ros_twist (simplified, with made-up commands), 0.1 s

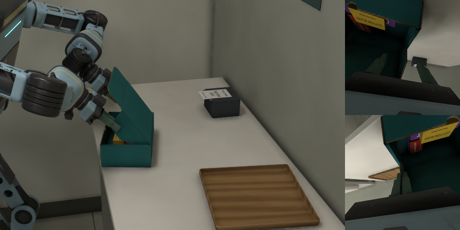R 468 -110 143, 75 1 -66, 1 100 2, 2. L 463 110 141, 75 3 -66, -5 100 -2, 81. Base. Camera 696 -1654 937, -3 90 -44, 100 4 1

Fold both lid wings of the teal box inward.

right_twist: {linear: {x: 0.000, y: 0.000, z: 0.000}, angular: {x: 0.00, y: 0.00, z: 0.00}}
right_gripper: {position: 0.000}
left_twist: {linear: {x: 0.000, y: 0.000, z: 0.000}, angular: {x: 0.00, y: 0.00, z: 0.00}}
left_gripper: {position: 0.092}
cmd_vel: {linear: {x: 0.000, y: 0.000}, angular: {z: 0.00}}
